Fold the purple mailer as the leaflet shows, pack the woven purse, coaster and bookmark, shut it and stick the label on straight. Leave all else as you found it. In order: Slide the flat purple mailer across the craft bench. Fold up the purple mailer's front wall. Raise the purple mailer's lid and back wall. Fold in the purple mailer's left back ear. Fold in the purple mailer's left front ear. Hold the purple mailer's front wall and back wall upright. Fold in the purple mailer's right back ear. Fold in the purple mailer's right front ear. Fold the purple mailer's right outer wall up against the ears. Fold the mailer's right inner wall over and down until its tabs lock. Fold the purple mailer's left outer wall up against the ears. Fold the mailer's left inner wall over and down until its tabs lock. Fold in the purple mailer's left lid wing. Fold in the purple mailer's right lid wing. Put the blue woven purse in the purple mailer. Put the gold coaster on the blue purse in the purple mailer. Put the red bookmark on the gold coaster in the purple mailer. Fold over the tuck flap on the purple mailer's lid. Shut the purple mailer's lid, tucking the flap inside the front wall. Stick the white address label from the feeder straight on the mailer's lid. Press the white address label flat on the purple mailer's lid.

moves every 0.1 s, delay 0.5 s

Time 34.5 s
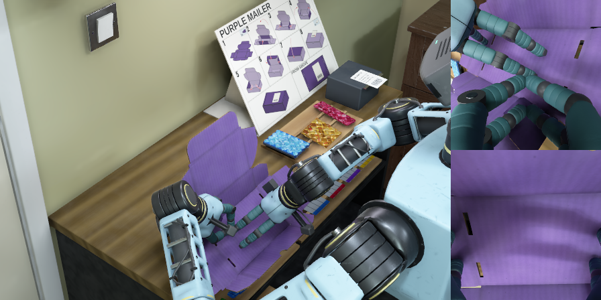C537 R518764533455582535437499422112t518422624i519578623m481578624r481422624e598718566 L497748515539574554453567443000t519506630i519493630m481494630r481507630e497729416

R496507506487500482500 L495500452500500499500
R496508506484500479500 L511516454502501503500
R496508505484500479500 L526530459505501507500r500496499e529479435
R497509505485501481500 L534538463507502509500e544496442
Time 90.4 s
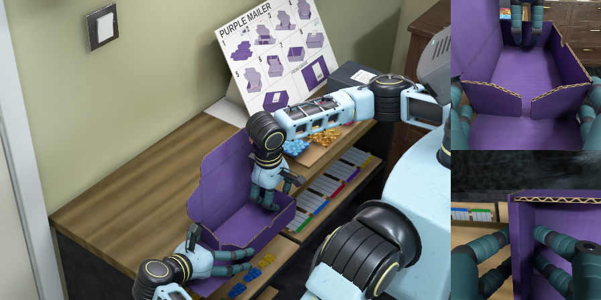C537 R526760546512598515440519423012t519486630i519514630m481514630r481487630e590704567 L497759510559529575578500438112t518569629i519431629m481431630r481569630e514743409

Lt500497501
Rr500502499
hold
hold
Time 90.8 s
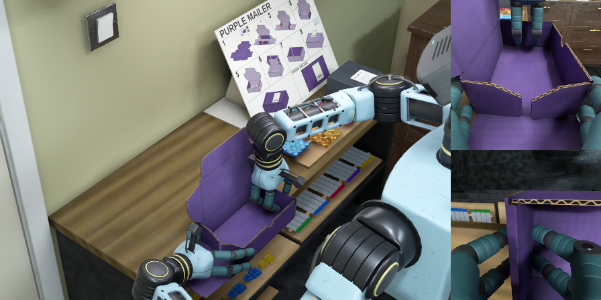C537 R526761546512598515440519423010t519486630i519512630m481513630r481487631e590704567 L497759510559529575578500438112t519569630i519431629m481431630r481569630e514743409

R501496500492500506500
R502493500484500512500r500501500e526502517
R503490501477500518500t500499500i500501500m500501500r500499500
R503490502473500521500t500496500i500504500m500504500r500497500 Lt500496501
R503490502471500522500t500493500i500508500m500507500r500493500
R503492502471500522500t500498500i500503500m500503500r500499500 Li500505502
R503493503472500521500t500492500i500510500m500510500r500492500
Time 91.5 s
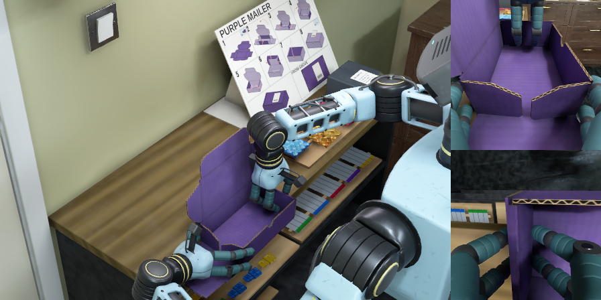C537 R526760546507599508439510422010t519486630i519513630m481513630r481486630e594705570 L497759510559529575578500438112t519569630i519431629m481431630r481569630e514743409

R503494503472500521500t500493500i500510500m500510500r500492499
R503494503473500521500t500492500i500510500m500510500r500492499 Lt500497501
R503495504473500521500t500500501i500502500m500503500r500499499
R504495504473501521500t500506499i500492499m500493499r500509499
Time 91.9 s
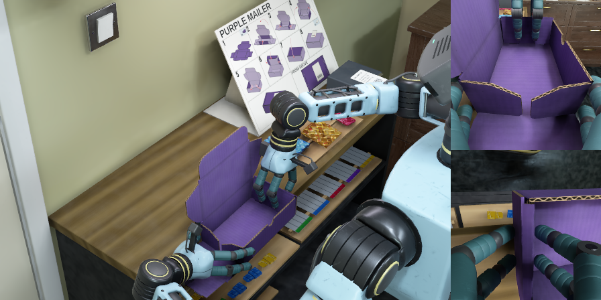C537 R526757545482595476441470425023t519480631i519519631m481518630r481480631e611709576 L497759510559529575578500438112t519568629i519431629m481431630r481569630e514743410

R505496505473501521500t500508498i500488498m500489498r500512498 Lt499498501
R505498506474501520500t500507498r500511498 Li500506502
R505500506477501518500i500494499m500494499
R503502503485500512500
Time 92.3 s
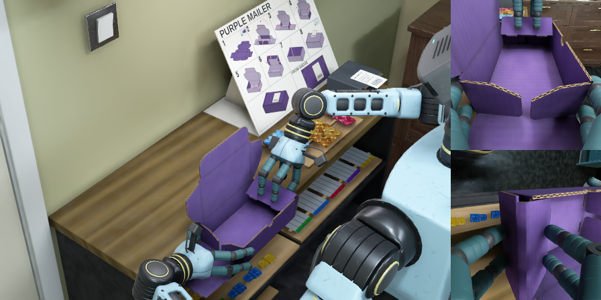C537 R527754546460575448454434440040t519472631i519528631m481528631r481471631e625716576 L497759510559529575579500438112t519568629i519431629m481431630r481569630e514743409

R502502500493500505500r500507499
R500502498500499500500
R500503497503500498500e497495504 Lt501497502
R500504497505500496500
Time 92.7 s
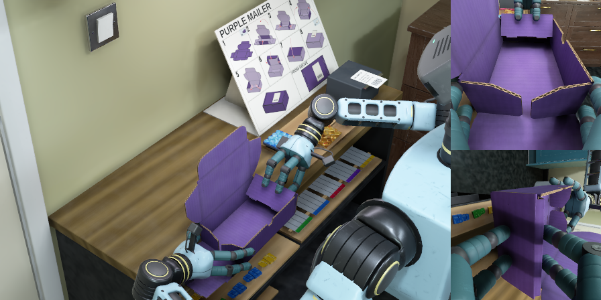C537 R528753548445546430471411464028t519477630i519521630m481522630r481477630e633724572 L497759510559529575579500438112t518569629i519431629m481431630r481569630e514743409

R500504498505500496500 Li500505503
R500503498504499497500r500505499
R500501498503499498500
Ri500496499m500496499
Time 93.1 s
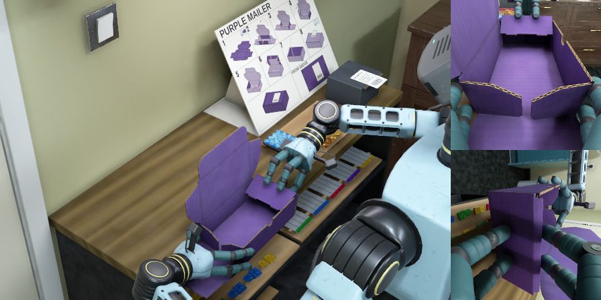C537 R528754548444541428475409468028t519477630i519521631m481522630r481477630e634725571 L497759510559529575579500438112t518569629i519431629m481431630r481569630e514743409

Ri500494498m500495498r500506498 Li500506502
R501501498t500503499i500493497m500493498r500507498 Li500507502
Rt500504499i500492497m500492498r500508498
Rt500505499i500491497m500491498r500509498
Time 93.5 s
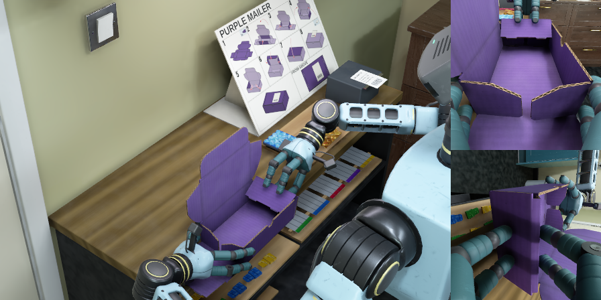C537 R528755548445546430471411464026t519479630i519520630m481521630r481479630e633723573 L497759510559529575579500438112t519569630i519430630m481431630r481569630e514743409

Rt500505499i500489497m500490497r500511497
Rt500506498i500488496m500488496r500512496 Lt500496501
Rt500506498i500487495m500487495r500513496
R500500497504501499500t500507498i500486495m500486495r500514495
R499498496511502499500t500507498i500484494m500484494r500515495
R499495494522504497500
R498493493532506496500i500485495r500513496
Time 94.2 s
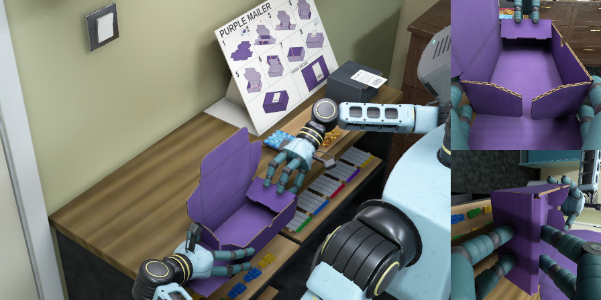C537 R528755548446547430471412463024t519480629i519520630m481520630r481480630e633723573 L497759510559529575579500438112t519569630i519431629m481431630r481569630e514743409

R498492492537509496500t500505499i500487496m500489496r500511497
R498492492539510497500t500503500i500491498m500494498r500507498
R498492493538512498500t500499501i500496499m500499500r500502500
R498492495536514498500t500497501i500501500m500504501r500498500
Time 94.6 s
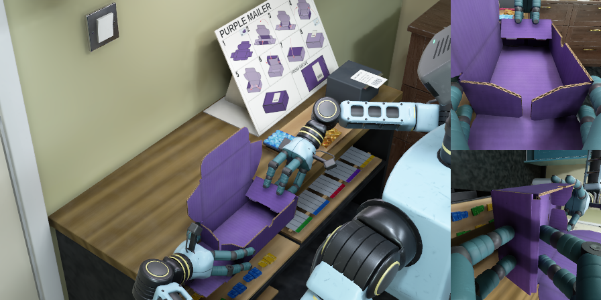C537 R528754548445556438468417454020t519482629i519518629m481517629r481482629e634721574 L497759510559529575579500438112t519569629i519431629m481431630r481569630e514743409

R498493496534517498500t500496501i500505501m500506502r500495501 Lt500497501
R498494496533519498500t500501500i500501501m500502501r500499501
R498496497533522497500t500508499i500493499m500494499r500507499 Li500505503
R498497497533523497500t500514496i500483494m500483494r500519493 Lt500498501
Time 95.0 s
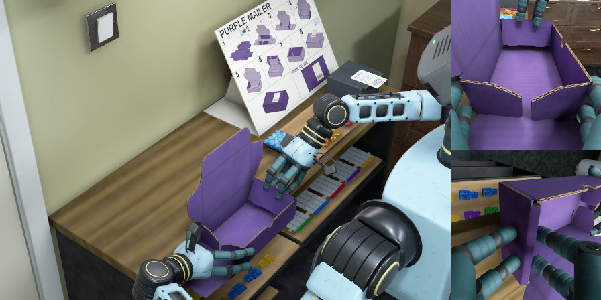C537 R527753546445579474458446427014t519483629i519513628m481512628r481486629e632714578 L497759510559529575579500438112t518569629i519431629m481431630r481569630e514743409

R498498498533525498500t500518493i500476489m500478489r500525488
R498498498533526499500t500512495i500483492m500486493r500516492
R499498498528523500500t500512495i500486493m500488494r500512494 Li500507503
R500498498520517500500m500487493r500512493
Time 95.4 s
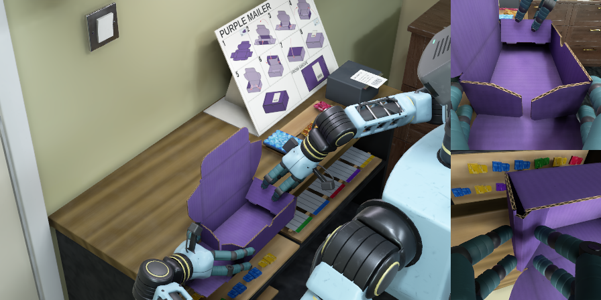C537 R527751546447583518440478423019t519481630i519515629m481514629r481484630e620714577 L497759510559529575579500438112t518568629i519431629m481431630r481569630e514743410

R501499499t500516494i500485493m500484492r500515492 Lt500499501
R501500501505504500500 Li500507502
Li500508502
R502499501
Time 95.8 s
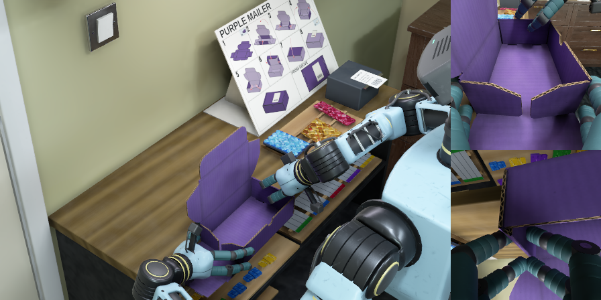C537 R526751547460570560420506440004t519486629i519506627m481506626r481495626e601716569 L497759510559529575579500438112t519568630i519430630m481431630r481569630e514743409

R502499501500501500500
Li500506502
Li500505502
hold
